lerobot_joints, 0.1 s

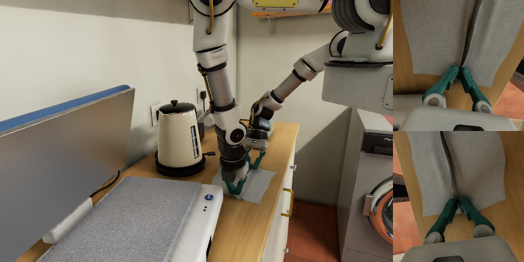R joints -39 100 -1 38 -137 -52 -123, 380 208 16, -35 39 -85, 75 67 0, 4. L joints 63 75 15 116 -147 9 -139, 273 329 14, 12 -14 -98, -75 -66 0, 1. Torso joints 881. Camera -292 627 409, 90 -30 -32, -33 -94 -5
{"right_j1.pos": -39.2, "right_j2.pos": 100.2, "right_j3.pos": -1.4, "right_j4.pos": 37.6, "right_j5.pos": -136.6, "right_j6.pos": -52.4, "right_j7.pos": -122.6, "right_grip.pos": 6, "left_j1.pos": 62.8, "left_j2.pos": 75.0, "left_j3.pos": 15.3, "left_j4.pos": 115.7, "left_j5.pos": -147.3, "left_j6.pos": 8.7, "left_j7.pos": -139.2, "left_grip.pos": 1, "t1.pos": 881.0}

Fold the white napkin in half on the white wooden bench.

{"right_j1.pos": -39.3, "right_j2.pos": 100.9, "right_j3.pos": -1.7, "right_j4.pos": 36.7, "right_j5.pos": -136.8, "right_j6.pos": -52.4, "right_j7.pos": -122.3, "right_grip.pos": 0, "left_j1.pos": 62.4, "left_j2.pos": 75.7, "left_j3.pos": 15.3, "left_j4.pos": 115.0, "left_j5.pos": -147.1, "left_j6.pos": 8.6, "left_j7.pos": -139.0, "left_grip.pos": 0, "t1.pos": 880.3}
